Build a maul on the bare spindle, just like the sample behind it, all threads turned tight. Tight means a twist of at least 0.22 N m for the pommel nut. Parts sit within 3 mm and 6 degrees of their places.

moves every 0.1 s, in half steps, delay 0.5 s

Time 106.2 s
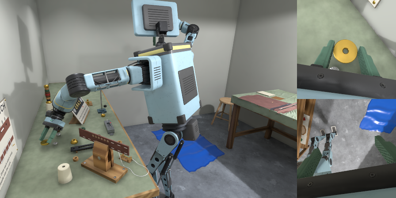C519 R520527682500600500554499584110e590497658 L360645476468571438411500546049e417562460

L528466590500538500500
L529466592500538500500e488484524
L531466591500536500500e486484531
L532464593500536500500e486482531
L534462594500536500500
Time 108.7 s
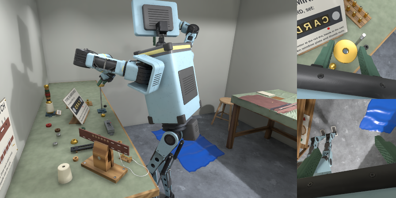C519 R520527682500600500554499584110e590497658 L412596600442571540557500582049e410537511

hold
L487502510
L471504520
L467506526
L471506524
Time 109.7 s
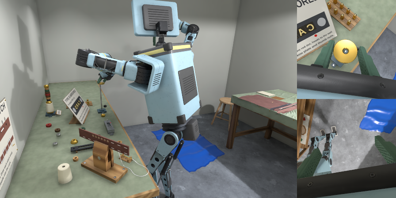C519 R520527682500600500554499584110e590497658 L406597610445571544562500578049e411539515

L500514500
hold
hold
L500500500
L500500500
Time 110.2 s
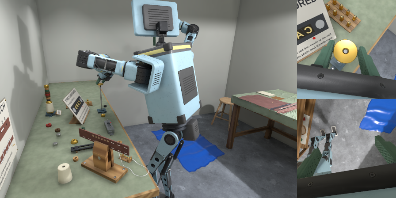C519 R520527682500600500554499584110e590497658 L405600612445571544562500578049e411541516

L500502500
L500514500
L500532500
L500554500e500524511
L500568500
L500580500
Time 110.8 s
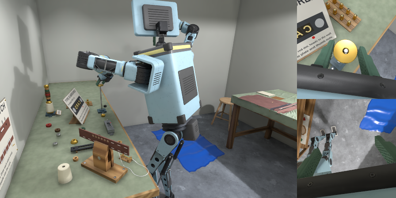C519 R520527682500600500554499584110e590497658 L405601611445571544562500578049e411541516

L501590497
L499592498
L500592500
L500594500
L500592500
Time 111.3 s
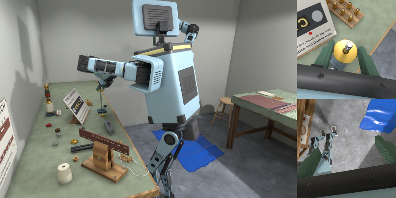C519 R520527682500600500554499584110e590497658 L405617612445571544562500579049e411550519

L499576498499500503500
L502560499
L502540499500500500500e508520510
L499526498
L499512498
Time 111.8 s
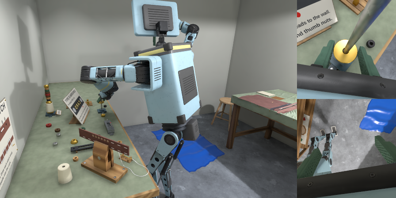C519 R520527682500600500554499584110e590497658 L404642611445571544562500579049e412566522

L499508498500500500517
hold
hold
hold
hold
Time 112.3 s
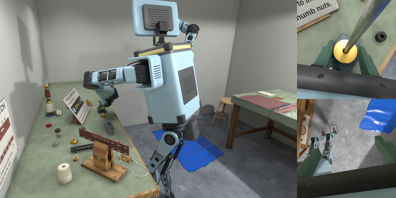C519 R520527682500600500554499584110e590497658 L405652611445571544562500578049e414573524

hold
hold
L505496496
L509492490500498500500
L512486482500496500500
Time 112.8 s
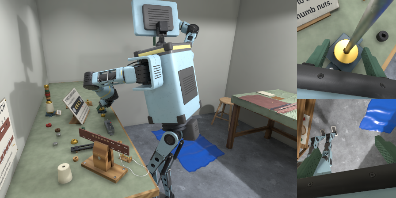C519 R520527682500600500554499584110e590497658 L405653611445571544562500578066e414573524

L514484475500494500500
L514482464500488500500
L512482454500484500505
L508484448500480500500
L502488444500476500500
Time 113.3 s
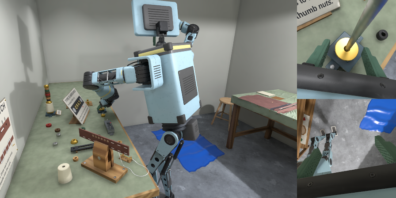C519 R520527682500600500554499584110e590497658 L406651609444571543561500579066e414572523

L501490435500470500500
L498492428498466501500
L494494423498464501500
L491494422500462500500e495502472
L489496421500462500500e495500470
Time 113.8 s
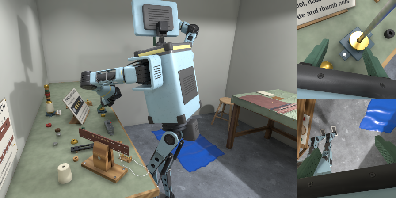C519 R520527682500600500554500584110e590497658 L409647597438571534548500588071e412571517

L489496421500462500500
L488498419500462500500
L488498419500462500500
L489498421500462500500
L490498418500462500500
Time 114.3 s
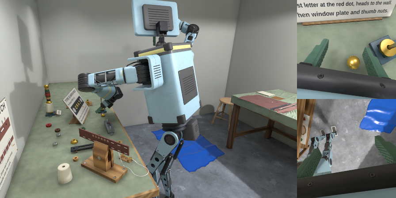C519 R520527682500600500554500584110e590497658 L407645576430571511516500599071e411572509

L489500416499462498500
L489500416500462500500
L490500414498462501500e503496454
L492498413498462501500
L491496411500462500500
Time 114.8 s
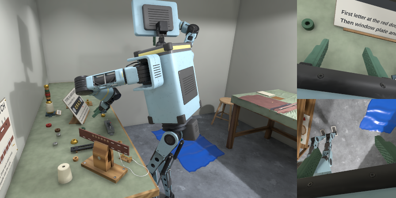C519 R520527682500600500554500584110e590497658 L403644554431571486480500598071e410574497

L495500410500462500500
L495498410500462500500
L495496410500462500500
L496496412500462500500
L497496415500464500500
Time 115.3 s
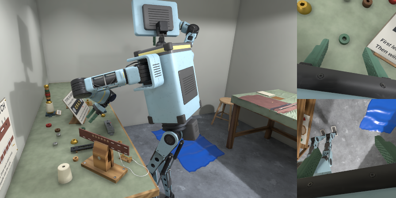C519 R520527682500600500554500584110e590497658 L400644530441571463447500585071e412574483

L499498447500478500500
hold
hold
hold
hold
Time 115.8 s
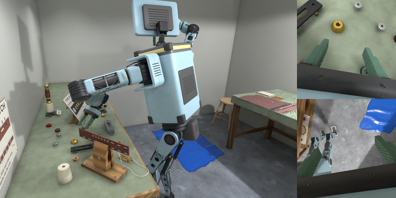C519 R520527682500600500554500584110e590497658 L399643506457571445421500561071e416572466

hold
L499498464500484500500e505488481
L498496428500468500500
L498496413500462500500
L500494416500462500500
L501494420500462500500
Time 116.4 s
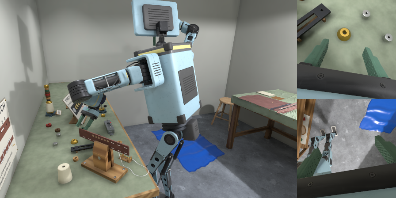C519 R520527682500600500554499584110e590497658 L399643504459571443419500558071e417571465

L503494424500462500500
L503494426500462500500
L505492429500462500500
L506492431500462500500
L504492434500462500500
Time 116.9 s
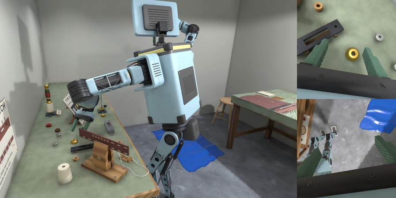C519 R520527681500600500554499584110e590497658 L398642485478571434405500532071e423567452

L503492437500462500500
L505492440500462500500
L505492442500464500500
L504492445500464500500
L505492447498462501500
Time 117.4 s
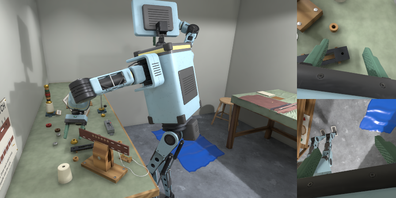C519 R520527682500600500554500584110e590497658 L399640465503571430400500496071e430563442

L505492447498462501500
L506492448500462500500
L506492448500462500500
L505492451500464500500
L505492451500462500500
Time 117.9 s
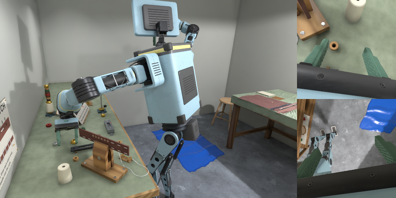C519 R520527682500600500554500584110e590497658 L400638449527571435408500462071e434561437

L505494453500462500500
L506494455500462500500
L504494455500464500500
L505494457500464500500
L504496462500468500500
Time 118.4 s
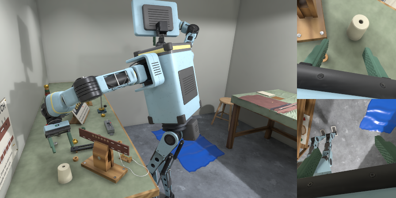C519 R520527682500600500554500584110e590497658 L401636435548571449427500432071e437560435

L505498468500472500500
L504502477500480500500
L504506483500488500500
hold
L502502499498498501500
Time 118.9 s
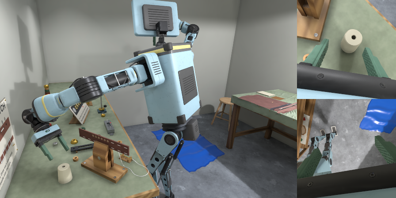C519 R520527682500600500554500584110e590497658 L403634423563571469456500410071e437560435

hold
hold
L512526493
L525552488501500497500
L527556487
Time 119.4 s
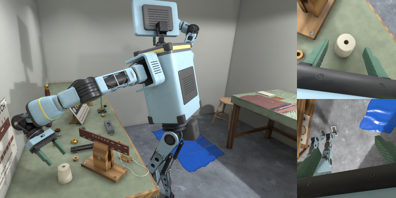C519 R520527682500600500554499584110e590497658 L404635418567571478468500405071e436561436

L521546492
L515530494
L509518496
L504510499
L502506499
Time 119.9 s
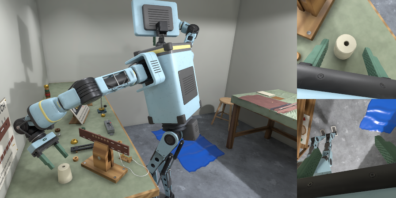C519 R520527682500600500554499584110e590497658 L407642417568570478468500405071e436563436

hold
hold
L500500500500500500467
hold
hold
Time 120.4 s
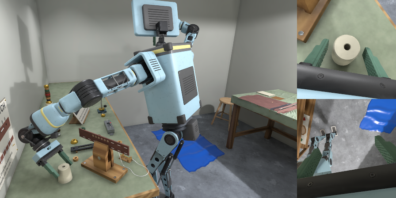C519 R520527682500600500554499584110e590497658 L410648415568570478468500405071e436565437

hold
hold
hold
L495494508498506501500
L486488520500514500500
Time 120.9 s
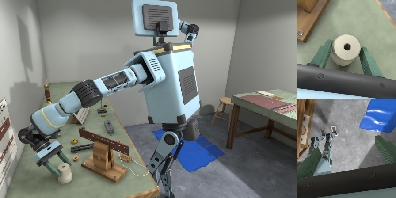C519 R520527682500600500554499584110e590497658 L410649415568570478468501405051e436565437

L480484531500522500500
L474484538500528500500
L471486546500534500500e490488508
L468488551500536500500e487492511
L468488555500538500500
L472492554499538498500
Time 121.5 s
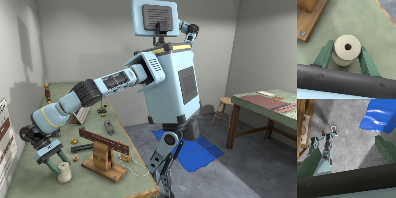C519 R520527681500600500554499584110e590497658 L408647418566570473462500408051e436564436

L470490555500538500500
L472488554502538499500
L474488555502538499500
L476490554500538500500
L476490554500538500500
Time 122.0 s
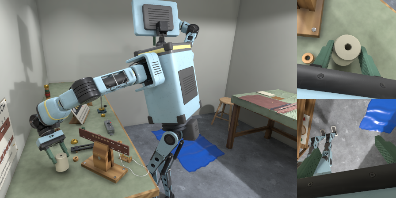C519 R520527682500600500554499584110e590497658 L400644432553571453433500425051e433562439

L477488556500538500500
L479486555500538500500
L480488555500538500500
L483488556499538498500
L486486557499538498500e485496517
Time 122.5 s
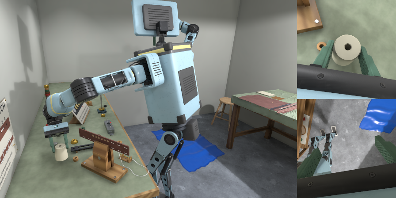C519 R520527682500600500554499584110e590497658 L393641446533571437411500454051e430563442

L488486558500538500500e485494517
L490486557500538500500
L492484557500538500500
L495484558500538500500
L497484559500538500500
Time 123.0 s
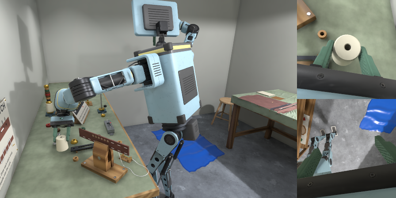C519 R520527682500600500554499584110e590497658 L388638462508571430401501489051e426563447

L498482561500538500500
L500482560500538500500
L502482559500536500500
L505480562500538500500
L505480558500536500500
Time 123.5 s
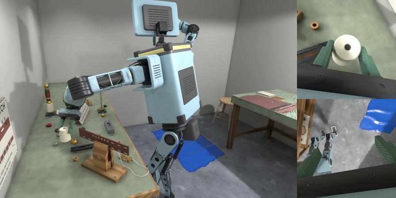C519 R520527682500600500554499584110e590497658 L386633478483571432403500525051e423563450

L505488535500522500500
L501496513
hold
L500500500
L501498504500502500500
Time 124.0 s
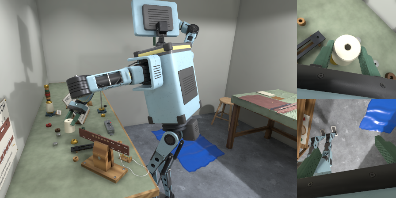C519 R520527682500600500554499584110e590497658 L387628494459571442418500558051e420563454

L506490528500516500500
L509482552500532500500e489490517
L510478565500538500500
L511478567500538500500
L515478565500538500500
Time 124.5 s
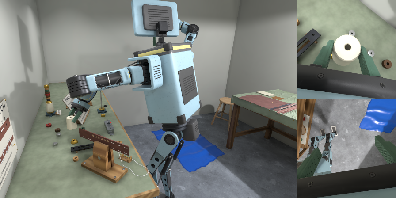C519 R520527682500600500554499584110e590497658 L387627497456571445422500563051e420563455

L515474567500538500500
L518474568500538500500
L519474572500538500500
L521472571500538500500
L521470571500538500500e487482528
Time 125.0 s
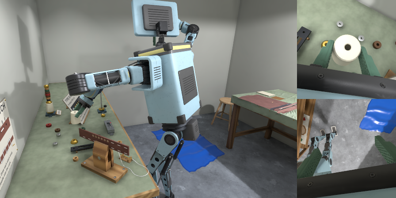C519 R520527682500600500554499584110e590497658 L390623512442571461444500583051e417561460

L523470570500538500500e488480530
L524470574500540500500e488482530
L525470576500540500500
L523466577500538500500
L526464578500538500500
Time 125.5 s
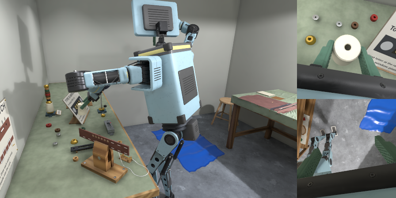C519 R520527682500600500554499584110e590497658 L395615531432571484477500597051e414558467

L529464579500538500500
L529462581502538499500
L529462579502538499500
L529462581500538500500e494472539
L530462583500538500500e495470543
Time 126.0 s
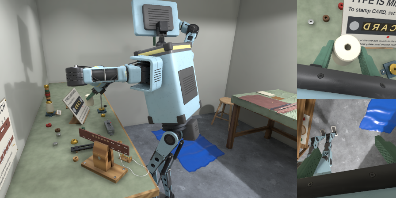C519 R520527682500600500554499584110e590497658 L402607551430571509513501599051e411554477

L531460585500538500500e497474542
L531460585500538500500e496476540
L526462578503534501500e499478537
L520470567502528499500
L512476553502520499500
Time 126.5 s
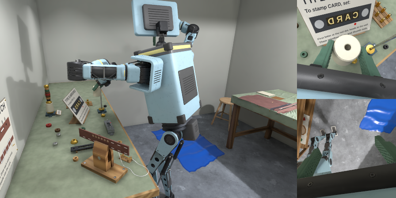C519 R520527682500600500554499584110e590497658 L410597573438571533548500588051e409547488

L506490536500514500500
L503496518
hold
hold
hold
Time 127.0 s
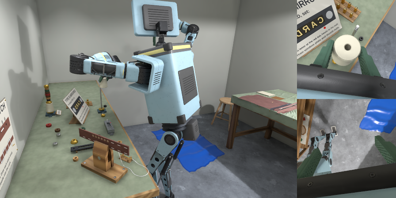C519 R520527682500600501554499584110e590497658 L417587594451571551572500569051e408542498

hold
L484500515
L469500531
L458502546
L456504552
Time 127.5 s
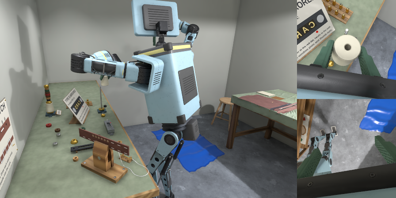C519 R520527682500600500554499584110e590497658 L418586597453571553575500566051e409542499

L461504543
L469504531
L482506520
L491508510
L494510507
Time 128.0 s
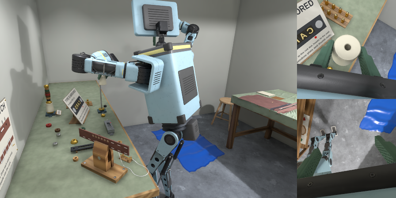C519 R520527682500600500554499584110e590497658 L410587606453571553575500566051e409544504

L497510503
L499512503
L500512500
L500508500
hold
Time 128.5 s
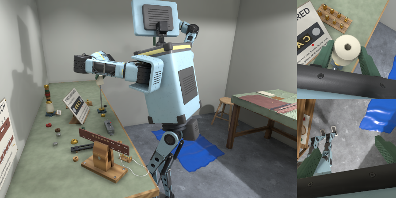C519 R520527682500600500554499584110e590497658 L405589612453571553575500566051e409545508

hold
hold
L502518499
L502540499
L500564500
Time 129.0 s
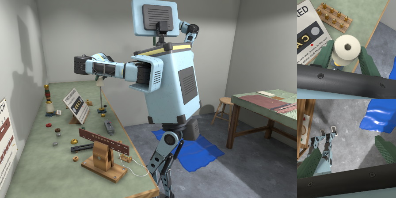C519 R520527682500600500554499584110e590497658 L404592612453571553575500566051e409547508

L499582498
L499598498
L500606500e504554509
L500612500
L500608500
L499594498
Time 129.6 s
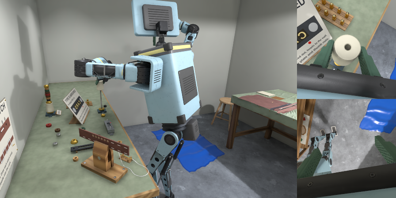C519 R520527682500600500554499584110e590497658 L405605612453571553575500566051e408554509

L499570498
L501548497
L500530500
L500516500
L499510498498500501521
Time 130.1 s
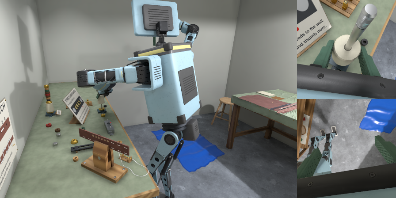C519 R520527682500600500554499584110e590497658 L405633612453571553575500566051e410570511

hold
hold
hold
hold
hold
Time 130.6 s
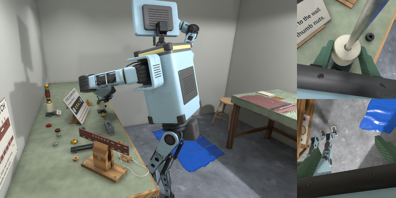C519 R520527682500600500554499584110e590497658 L405641612453571553575500566053e412575512

L505496496
L509492490
L513486484
L518482480
L520478475
L523478470500498500487
L525476465
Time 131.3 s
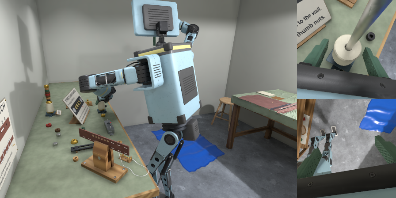C519 R520527682500600500554499584110e590497658 L405641611453571553575500566072e411574511

L526476458500496500500
L529480435500490500500
L527490414500482500500
L509514402500474500500
L490536397500466500500
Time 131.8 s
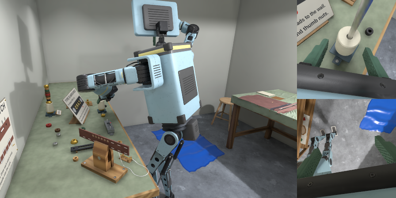C519 R520527682500600500554500584110e590497658 L411636604453571553575500567060e410572505

L478542395500462500500e511522444
L474538394500462500500
L475530392500462500500
L477522386499462503500
L482512387499462503500
